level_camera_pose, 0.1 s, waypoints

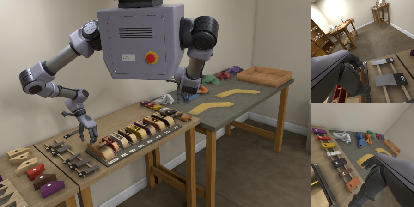R 128 681 1675, -6 100 -4, 38 6 92, 96, tips 15 -12 123, 26 105 124, 5 106 125, -16 106 122, -40 102 103. L -410 730 1287, -9 98 -17, -87 0 48, 49, tips 15 -15 124, 23 -79 125, 5 -79 125, -11 -40 66, -27 -38 59. Base. Camera 1698, -2 39 92, 100 6 0
R532670669494600496538506592096t500500500i500500500m500500500r500500500l500500500 L397682572491598483413500548049t500500500i500500500m500500500r500500500l500500500 B500500500

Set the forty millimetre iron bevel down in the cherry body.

L385684560493599492425500566049i500499500l500500499
